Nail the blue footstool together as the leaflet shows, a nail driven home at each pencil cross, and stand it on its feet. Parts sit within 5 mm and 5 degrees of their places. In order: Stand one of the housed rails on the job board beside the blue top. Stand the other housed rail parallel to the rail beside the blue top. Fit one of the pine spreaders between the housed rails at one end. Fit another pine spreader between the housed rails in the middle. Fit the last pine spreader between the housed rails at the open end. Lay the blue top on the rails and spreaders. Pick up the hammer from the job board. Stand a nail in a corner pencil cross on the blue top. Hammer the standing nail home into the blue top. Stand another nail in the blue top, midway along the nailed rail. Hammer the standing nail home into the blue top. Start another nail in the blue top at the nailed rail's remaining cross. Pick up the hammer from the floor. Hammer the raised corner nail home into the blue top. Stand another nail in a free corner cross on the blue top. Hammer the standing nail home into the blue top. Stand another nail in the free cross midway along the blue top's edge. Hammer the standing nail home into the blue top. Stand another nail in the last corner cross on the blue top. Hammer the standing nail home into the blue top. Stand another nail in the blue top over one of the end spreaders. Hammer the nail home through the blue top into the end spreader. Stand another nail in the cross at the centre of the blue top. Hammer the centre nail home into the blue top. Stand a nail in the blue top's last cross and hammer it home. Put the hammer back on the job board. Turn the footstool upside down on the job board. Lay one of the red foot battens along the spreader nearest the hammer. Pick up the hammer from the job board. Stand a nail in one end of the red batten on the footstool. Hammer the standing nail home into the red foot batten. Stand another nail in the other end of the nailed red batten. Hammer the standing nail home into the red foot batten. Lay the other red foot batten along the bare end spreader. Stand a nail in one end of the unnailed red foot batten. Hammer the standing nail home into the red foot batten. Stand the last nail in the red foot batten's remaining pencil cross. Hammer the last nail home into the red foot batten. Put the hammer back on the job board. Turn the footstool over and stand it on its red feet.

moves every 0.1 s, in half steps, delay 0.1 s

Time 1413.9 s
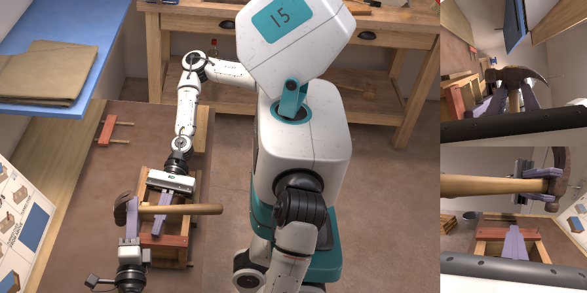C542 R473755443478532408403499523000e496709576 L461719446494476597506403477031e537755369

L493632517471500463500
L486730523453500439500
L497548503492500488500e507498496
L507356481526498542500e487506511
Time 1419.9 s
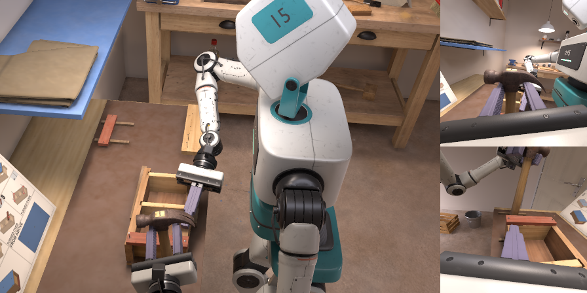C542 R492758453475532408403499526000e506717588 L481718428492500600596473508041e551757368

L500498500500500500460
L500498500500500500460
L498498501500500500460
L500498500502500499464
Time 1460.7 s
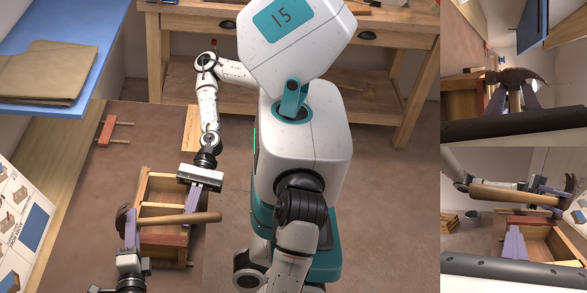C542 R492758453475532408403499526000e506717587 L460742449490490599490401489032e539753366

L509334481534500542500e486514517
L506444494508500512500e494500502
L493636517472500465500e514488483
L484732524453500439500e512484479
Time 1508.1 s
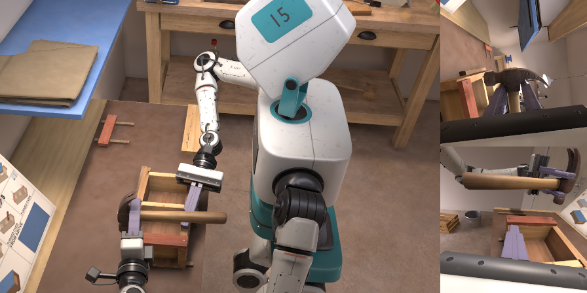C542 R492758453475532408403499526000e506717587 L462731447492500600500400500033e538746359

hold
L498492501505500503500
L497462505525500511500
L496436508542500520500
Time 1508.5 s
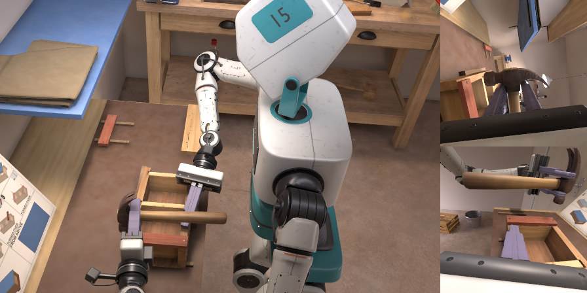C542 R492758453475532408403499526000e506717587 L462730447492496600502400496033e538749362

L495450506533500517500
L495504504506500500500
L489646518471500461500e509488482
L488736527451500438500e506484479
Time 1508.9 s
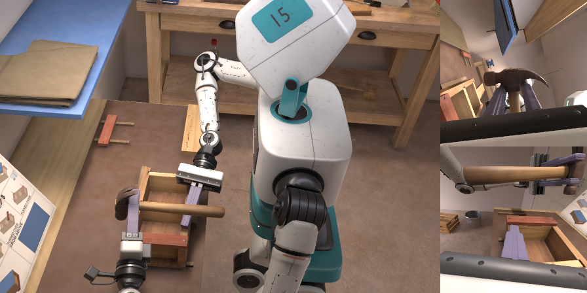C542 R492758453475532408403499526000e506717588 L461727449492482598506402482033e538752366

L499550503492500488500e503498495
L510358478527500540500e497508509
L506334479536500541500e490514516
L506444494511500513500e494500502
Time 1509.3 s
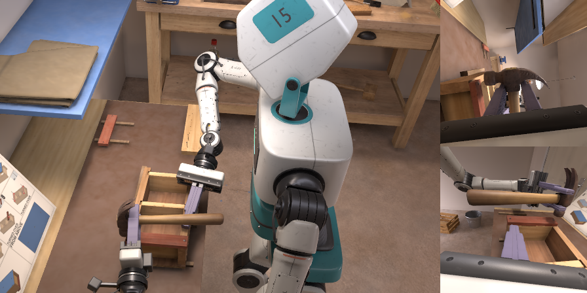C542 R492758453475532408403499526000e506717588 L460725448493480598508402481032e537753367

L493636517472500465500e510490486
L485734526453500439500e506486486
L497548503492500488500
L510358480527498540500
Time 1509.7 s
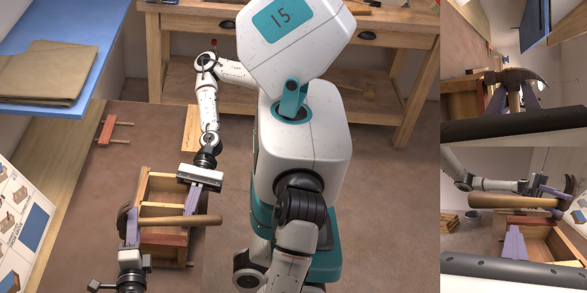C542 R492758453475532409403499526000e506717587 L459744451491495599490401494038e538752365

L507334481536500541500
L506444494510502512500
L493634517472502465500e509486482
L485734526453500439500e506482479
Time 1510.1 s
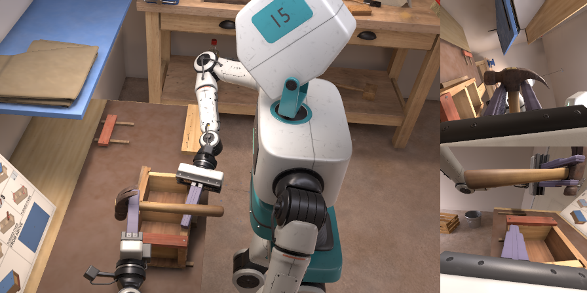C542 R492758454475532408403499526000e506717588 L461727449493482598506402483032e538752366

L497548503492498488500e506496494
L512364477523498539500e501504504
L511372475512500530500e499486484
L514484483474500498500e502450453
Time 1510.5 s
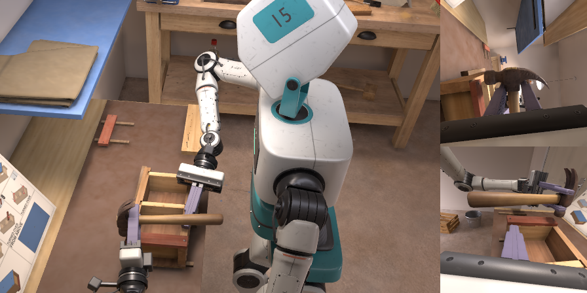C542 R492758453475532408403499526000e506717588 L461727449492484598506401484032e538751364

L508536491473500488500
L498514494490500495500
L498500501
hold
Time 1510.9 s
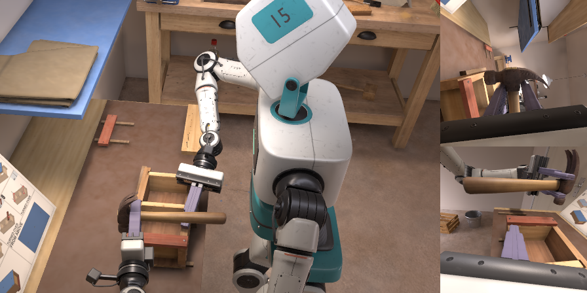C542 R492758453475532408403499526000e506717588 L462732447492500600500400500032e539745359

L500498500
hold
R499510503 L499494511
R501498502 L500484532500498500500
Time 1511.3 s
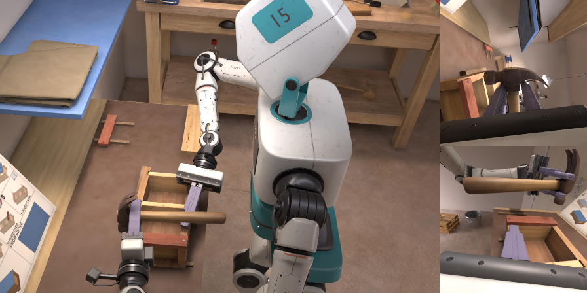C542 R492758454475532409403499526000e506716588 L462732448491500600500400500032e538746359

R500488500 L500474554500496500500
R502476499 L500466573500496500500
R502480499 L500468552502496499500
R502490499 L498478501
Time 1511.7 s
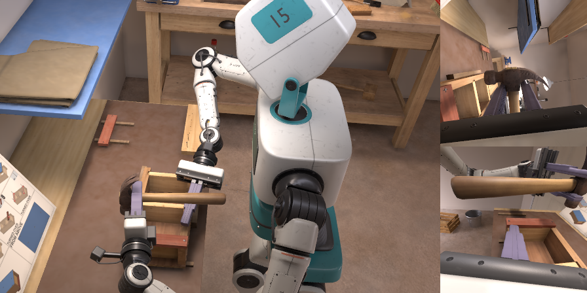C542 R492755454475533409403500526000e504711587 L462726461489500599500400500032e534746361

L497490451
L495496418
L493498406e523476474
L493498404
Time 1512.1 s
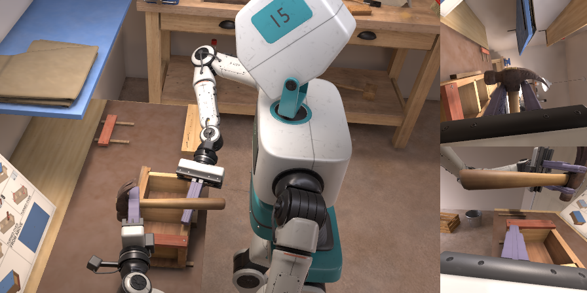C542 R492755453475534409403500526000e504711587 L461724445488499599500400499032e539743357

L494498416
L497498432
L499498456
L498498482
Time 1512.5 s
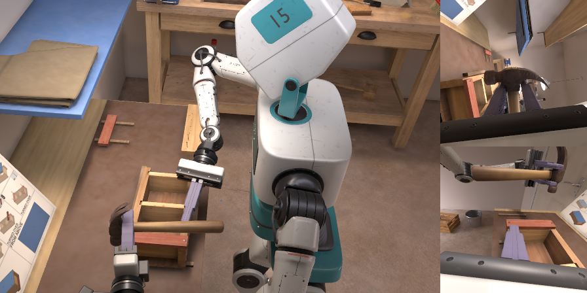C542 R492755453475534409403500526000e504711587 L460724430488499599500400499032e541740354

hold
hold
hold
R497490522
R492480547
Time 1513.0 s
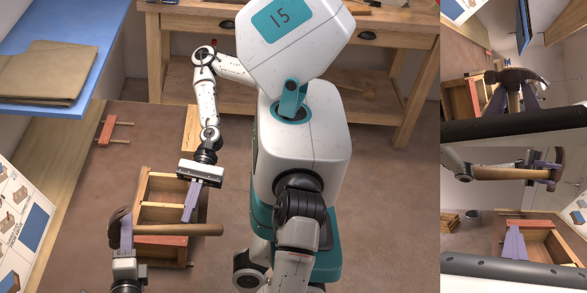C542 R492754454475534409403500526000e505710589 L460724430488499599500400499032e541740354

R489470571
R487466584
R485462593
R484462595
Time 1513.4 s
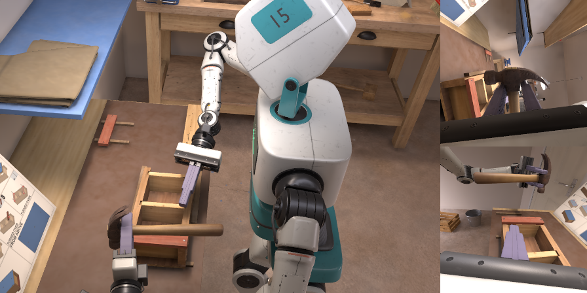C542 R489748470475534409404500526000e520699603 L460724430488499599500400499032e541740354

R484460595
R485458593
R485458593
R484460595e603504528
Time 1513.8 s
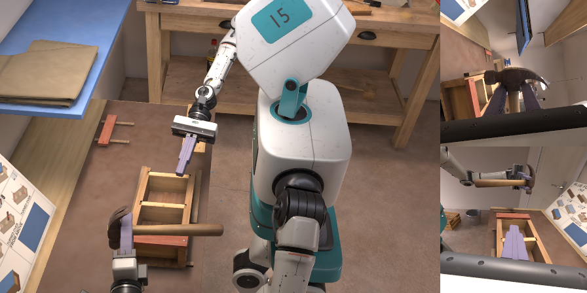C542 R486739491475533409404500526000e542689613 L460724430488499599500400499032e541740354

R484462595e600540523
R483464598e586550515
R483462598
R483462598
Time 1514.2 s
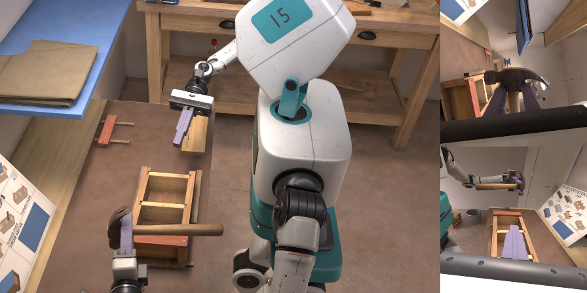C542 R482730512475533409404500526000e562698616 L460724430488499599500400499032e541740354

R483462598
R483460598e523508501
R482460596
R484462595
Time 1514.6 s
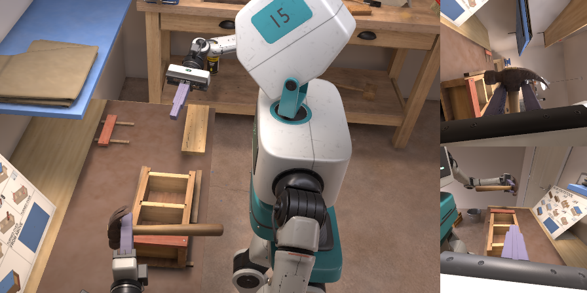C542 R479721533475534409404500526000e568701616 L460724430488499599500400499032e541740355

R484460595
R483462591
R486468574
R490476556
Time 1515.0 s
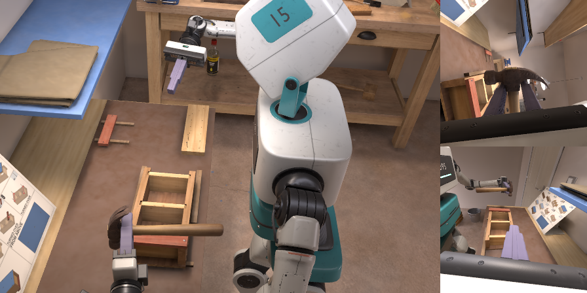C542 R476713553475533409404500526000e567700616 L460724430488499599500400499032e541740355

R493486532
hold
hold
hold
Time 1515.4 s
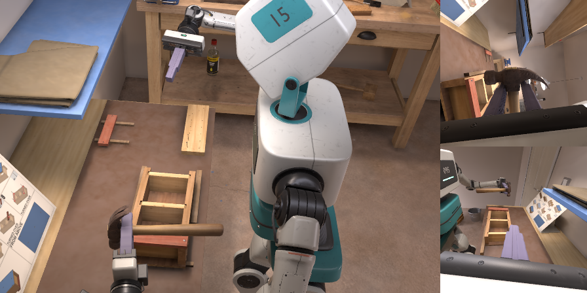C542 R474711558475534409403500526000e565699616 L460724430488499599500400499032e541740355

hold
R501502497502498499500
R505508490507494496500
R508514479514490491500
R513522469523484486500
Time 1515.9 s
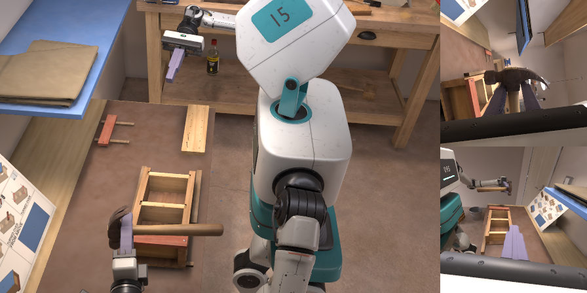C542 R475712557479537410403501523000e563697616 L460724430488500599500400499032e541740355

R518530465531478484500
R521538468540476481500
R523542474548476480500
R524540482557476480500
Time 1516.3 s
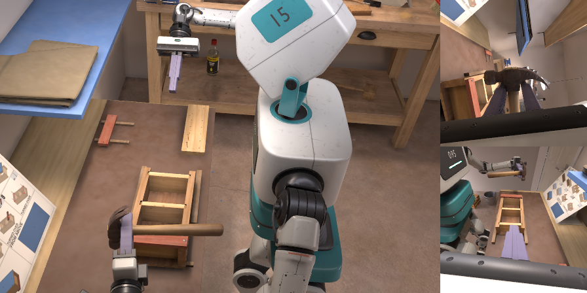C542 R479719549499561421401510509000e551688615 L460724430488500599500400500032e541740355

R521538493563478480500
R515534508570482482500
R509526522574484489500
R502514533578486494500e437426447
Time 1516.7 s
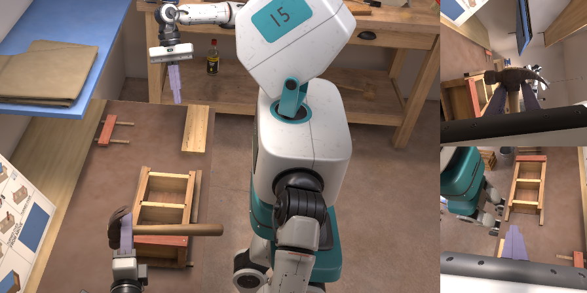C542 R483727549519590460402522502000e535675607 L460724430488500599500400500032e541740355

R497502543580488500500e443424438
R491490551579490504500e453428437
R488478554576492509500e463432436
R484468555572492515500e474438437
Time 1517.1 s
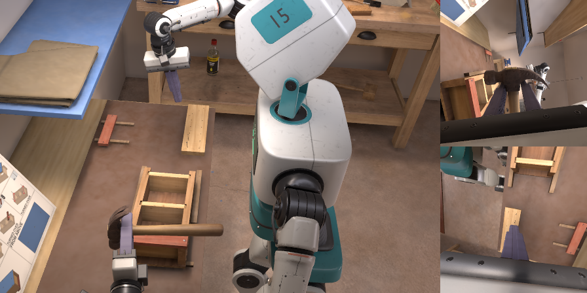C542 R482727559520596519402519506000e524659594 L460724430488499599500400499032e541740354

R483458552566490515500e482446443
R485456545555492514500e488454449
R488458533544494513500e495464458
R491466524533496511500e496474468
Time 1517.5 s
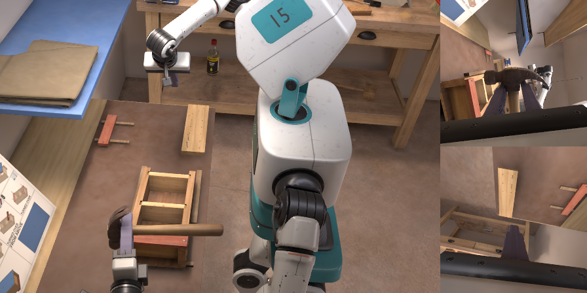C542 R478718569508579561400505506000e521649582 L460724430488499599500400499032e541740354

R496478514519498507500e498484480
hold
R501500502503500501500
hold
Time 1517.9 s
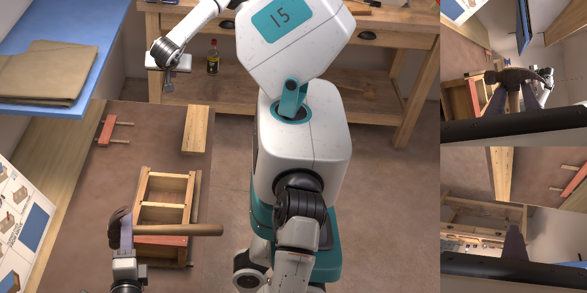C542 R477714572503571570400500505000e521647580 L460724430488500599500400500032e541740354

R500500500
hold
R498502501
R487510500
R475524500498500501500e479518498
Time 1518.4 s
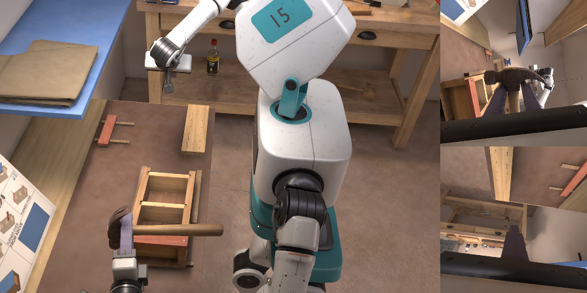C542 R476715572503571571400500505000e520647579 L460724430488500599500400499032e541740354

R460538500e466532500
R448554502498498501500e457542497
R442568502496498501500e452550494
R438580503e448558495
